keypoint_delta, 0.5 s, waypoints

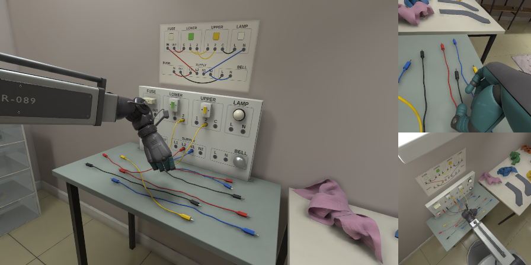R -76 314 586, 29 89 34, 48 17 -86, 8, tips 18 29 104, 18 67 105, 6 36 87, -9 31 79, -18 32 70. Base. Camera 1191, 2 29 96, 100 -8 0

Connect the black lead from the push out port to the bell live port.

R620536496542502461523499445t500500500i500500500m500500500r500500499l500500501 B500500500
